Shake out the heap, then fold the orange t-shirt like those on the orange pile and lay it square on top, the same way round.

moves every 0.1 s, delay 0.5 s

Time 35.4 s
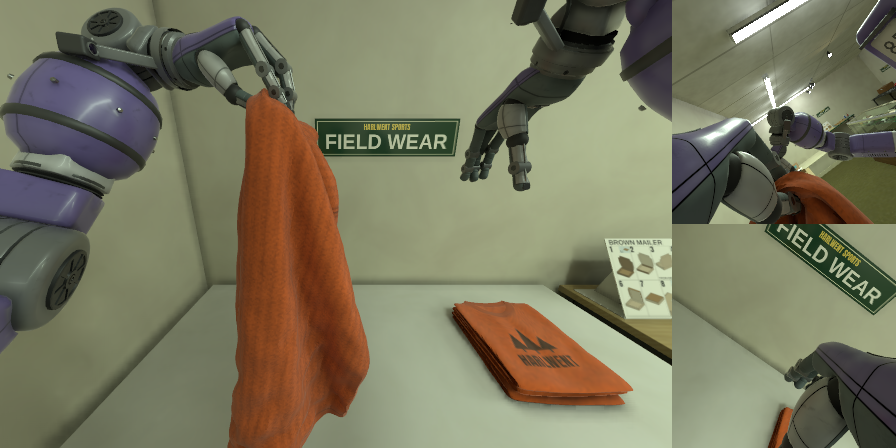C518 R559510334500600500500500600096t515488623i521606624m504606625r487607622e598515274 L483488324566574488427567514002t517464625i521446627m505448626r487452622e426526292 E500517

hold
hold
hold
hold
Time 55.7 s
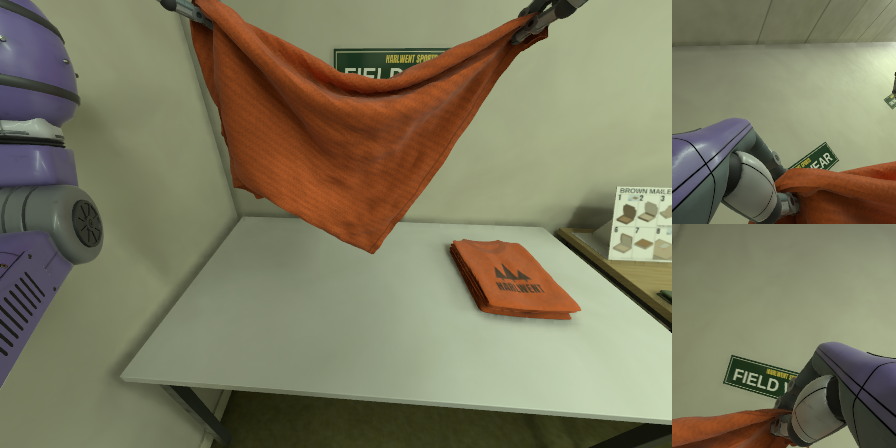C530 R564490355461566564508434574000t515539625i521549625m505548626r488547622e608538274 L451485360556564552452577457002t516464625i521446627m505448626r487452622e415539296 E502530

hold
hold
hold
hold
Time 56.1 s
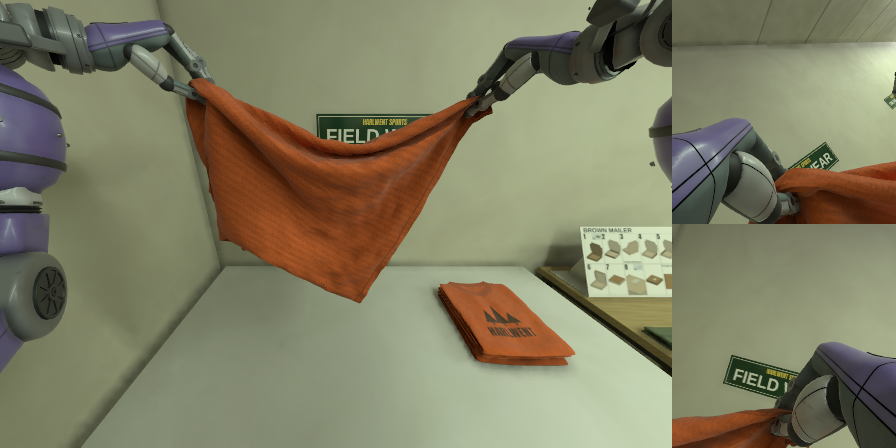C523 R559493357459566562505434575000t515539625i521549625m505548626r488547622e606541278 L446488357554564554454577455002t516464625i521446627m505448626r487452622e412542292 E500523

hold
hold
hold
hold
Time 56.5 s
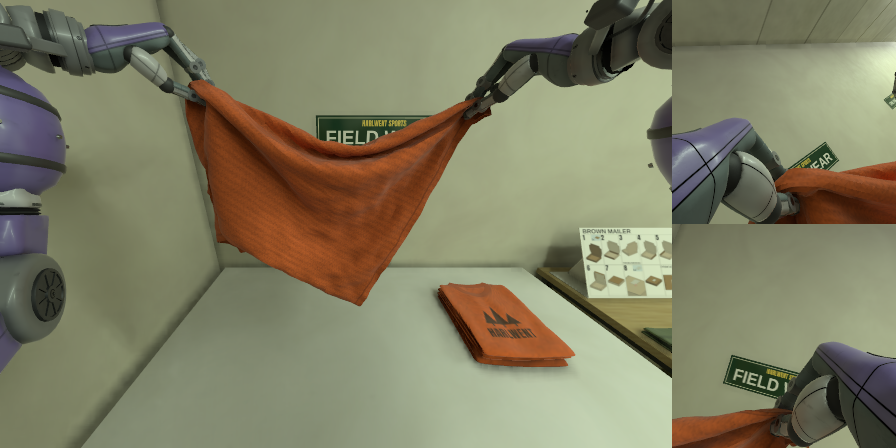C523 R559493357459566562505434575000t515539625i521549625m505548626r488547622e606541278 L446488357554564554454577455002t516464625i521446627m505448626r487452622e412542292 E500523

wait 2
R495493499501500499500 L504505499499499501500
R489485498502501498500 L509512499497499502500
R481476497504502496500 L514520498496499503500
R476471497506502495500e482482515 L517524498495499504500
R474468496507502495500 L519527498494499505500
R474468496506502496500 L520527497494499505500
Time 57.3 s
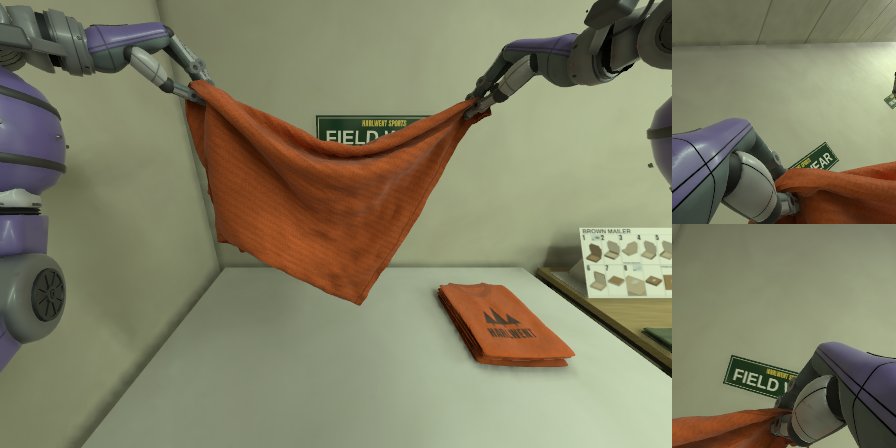C523 R558492357459566563505433574000t515539625i521549625m505548626r488547622e605540279 L446489357554565554454576454002t516464625i521446627m505448626r487452622e412543292 E500523

R474466496507503496500 L521528497494499505500
R474467496507503495500 L520527497495498505500
R474467496507502495500 L520527497495498505500
R474468496506502496500 L520527497494499505500
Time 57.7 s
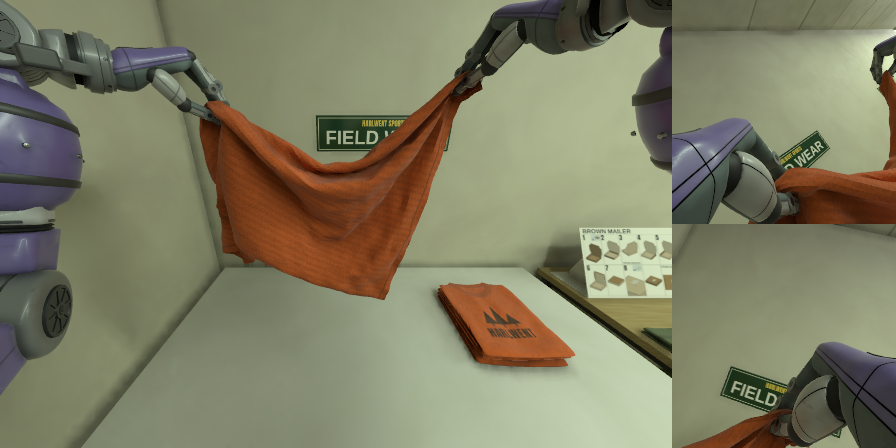C523 R551483356464565567503429570000t515539625i521549625m505548626r488547622e601535283 L452497357550570551451571449002t516464625i521446627m505448626r487452622e412547292 E500523

R474468496506502496500 L520528498494499505500
R474468496507502495500 L520528498494499505500
R474468496507503495500 L520527498494499505500
R473467496507503495500e472476501 L521527497494499505500
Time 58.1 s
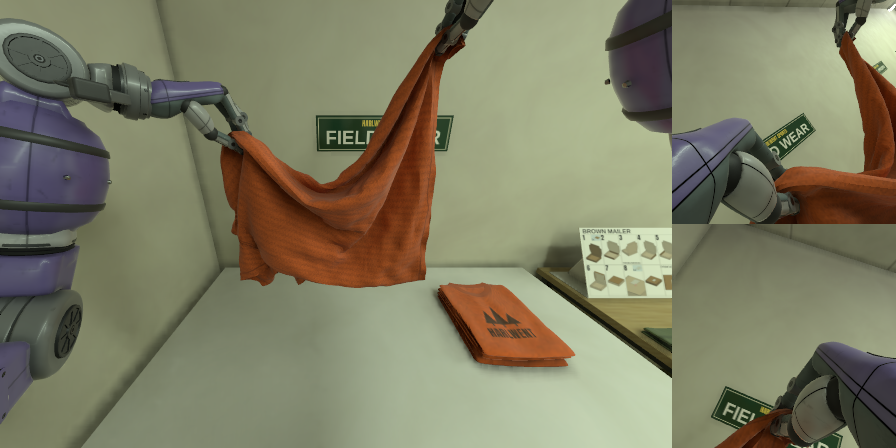C523 R540469355471560574500422563000t515539625i521549625m505548626r488547622e592524288 L460509355543578546448563443002t516464625i521446627m505448626r487452622e413553292 E500523

R474467496507502495500e471476500 L520527497495498505500
R475469497507502496500e475477497 L519526498495498505500
R479474498506502497500e483478493 L517524498495499504500
R485481497504501497500e489481492 L512516498497499503500
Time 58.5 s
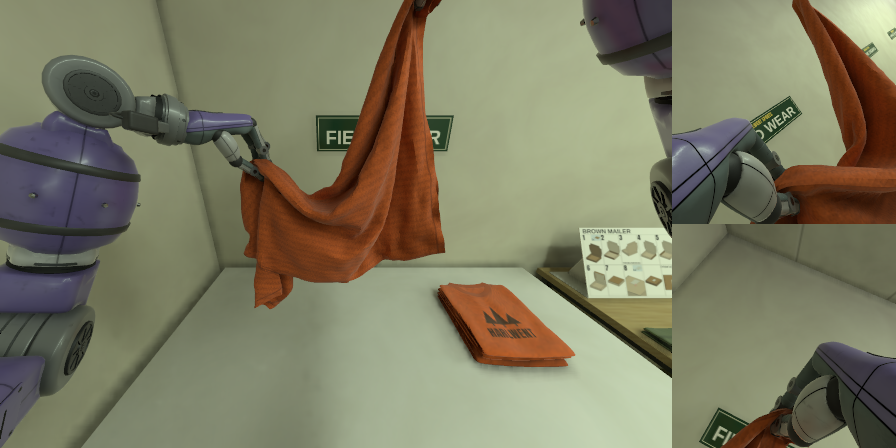C523 R528454353478555581496417555000t515539625i521549625m505548626r488547622e580511289 L469522354536585539444553436002t516464625i521446627m505448626r487452622e415558292 E500523

R493489497e495489494 L506507499
R498497499501500500500e499496498 L502503500499500501500
hold
hold
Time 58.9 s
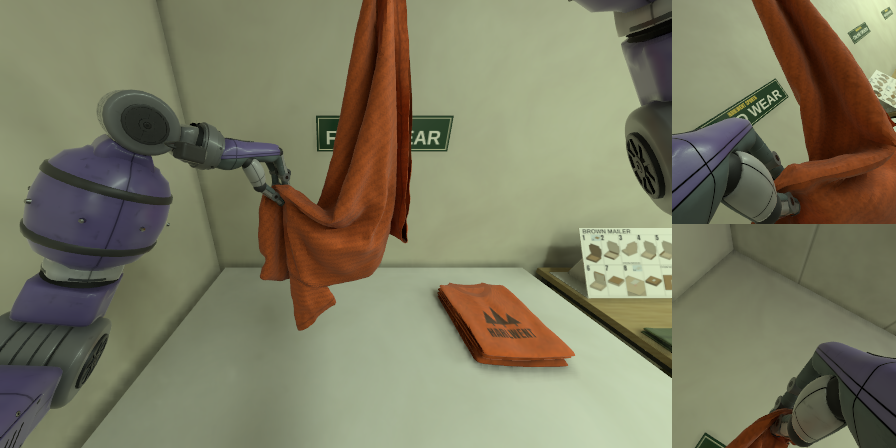C523 R518441353484549586493413548000t514539625i521549625m505548626r488547622e570501288 L477533353529590533442544431002t516464625i521447627m505448626r487452622e418562292 E500523

hold
R500499499
R500499499 L499499499
R500499499
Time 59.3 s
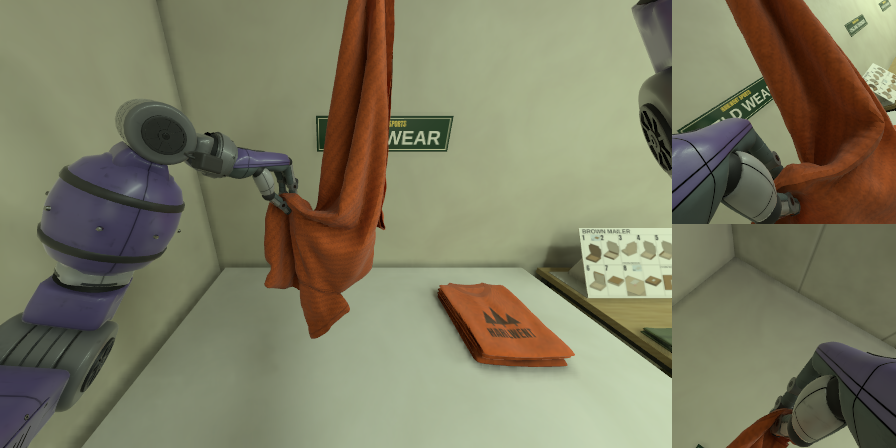C523 R516438352485547587492412547000t514539625i521549625m505548626r488547622e568498287 L478536353527591532442542430002t516464625i521447627m505448626r487452622e418563293 E500523

hold
hold
hold
Lt504462481i497524489m500510494r500498500
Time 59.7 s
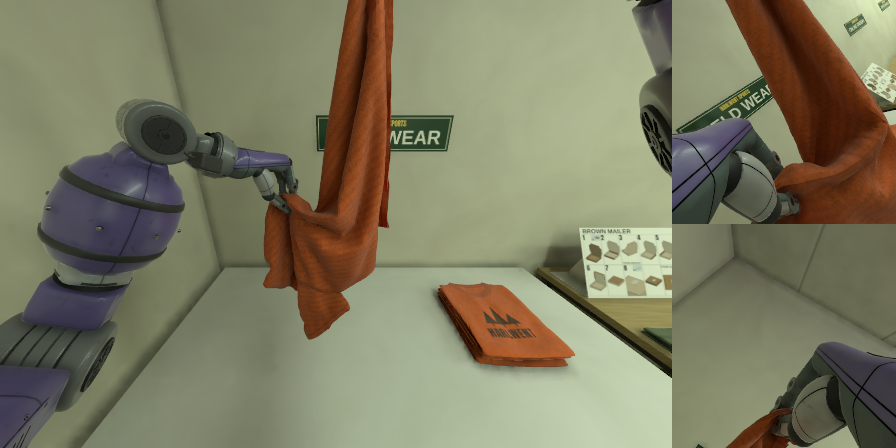C523 R516438352485547587492412546000t514539625i521549625m505548626r488547622e569498287 L478535353527591532442542431002t516464625i521447627m505448626r487452622e418562293 E500523

Lt501486494i499502498m499492499r499486502
Lt499518501i500475501m499470501r499468502
Lt499533500i499465499m499468500r498464500
Lt500539499i499468498m500474499r501476498
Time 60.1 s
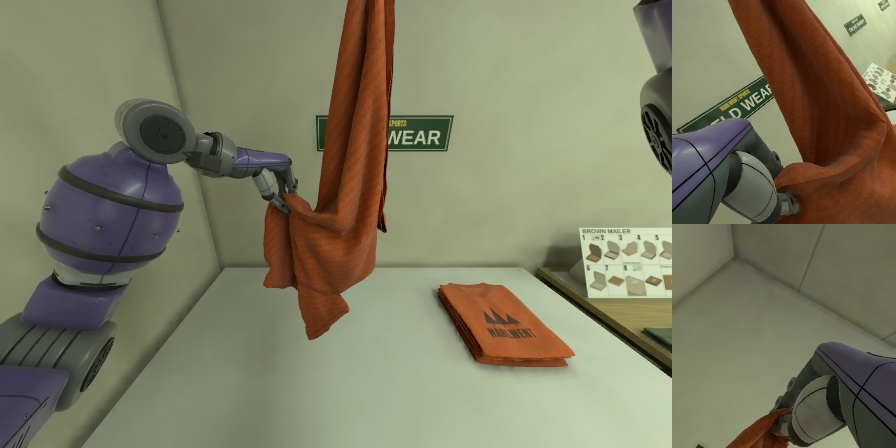C523 R516438352485547587492412546000t514539625i521549625m505548626r488547622e569498287 L478535352527591532442542431002t516464625i521447627m505448626r487452622e418562292 E500523

Lt500523498i500481497m500485498r502489498
Lt500507499i500494499m500493499r502493499
hold
Lr500496499
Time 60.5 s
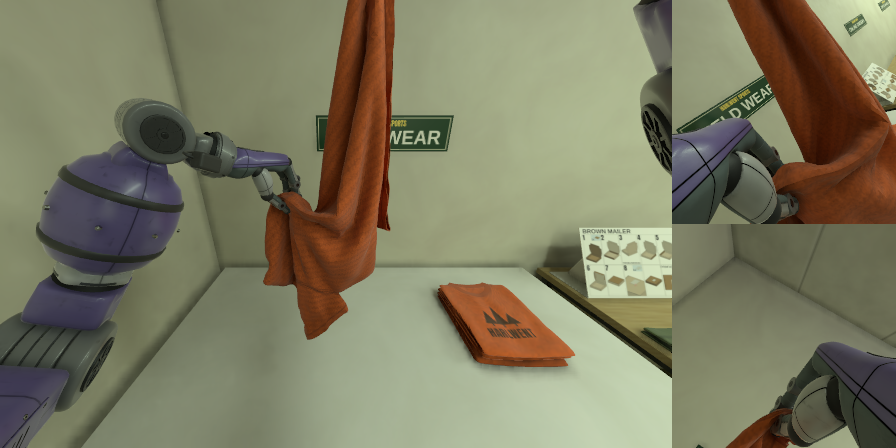C523 R516438352485547587492412546000t514539625i521549625m505548626r488547622e569498287 L478535352527591532442542431036t515476626i521427628m504424627r486424624e418562292 E500523

Lt500499500
hold
hold
hold
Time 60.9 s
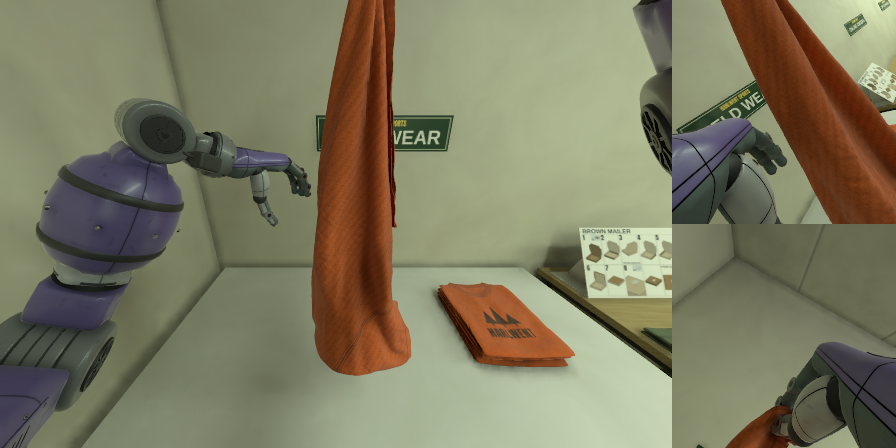C523 R516438352485547587492412546000t514539625i521549625m505548626r488547622e569498287 L478535352527591532442542431074t515498624i521409625m504409625r487410622e418562292 E500523

hold
L496500499498498498500
L491500498495497495500
L484500497492495493500
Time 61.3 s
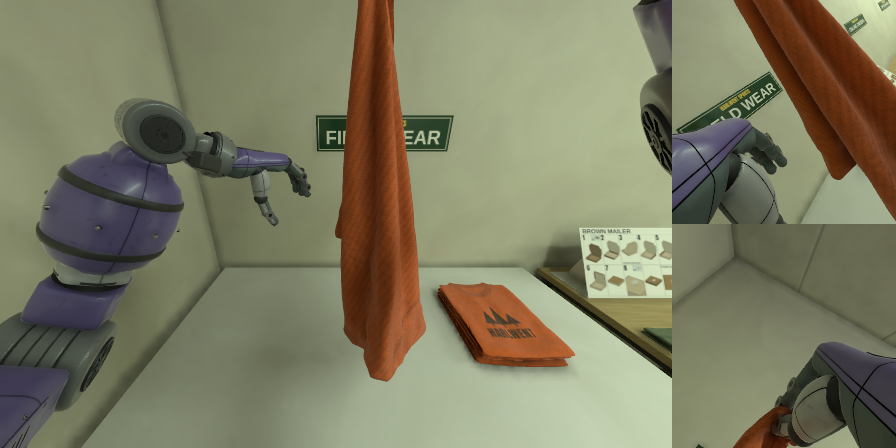C523 R516438352485547587492412546000t514539625i521549625m505548626r488547622e569498287 L478535352527591532442542431073t515497624i521409625m504409625r487409621e418562292 E500523

L480500496490493491500
L479500495489492490500
L478501495489492490500
L478503496488492489500
